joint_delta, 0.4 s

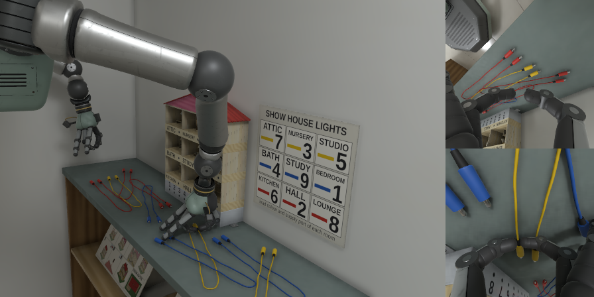R joints 77 25 -122 84 -38 -1 -22, 505 -92 1, 1 25 -97, -99 16 3, 4, tips 0 -13 128, 23 103 129, 0 8 130, -23 100 132. L joints 99 101 -124 116 -54 -5 -29, 349 471 132, 20 -17 -97, 65 76 0, 12, tips 0 16 129, 23 -103 129, 0 -14 130, -23 -103 129. Torso joints 874. Base. Camera -3 -1067 542, 50 83 -25, 86 -51 4

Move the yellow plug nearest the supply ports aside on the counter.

R509507504516492498506496t500502500i500494505m500495498r500493506 L500500500500500500500501t500500500i500500500m500500500r500500500 B500500500
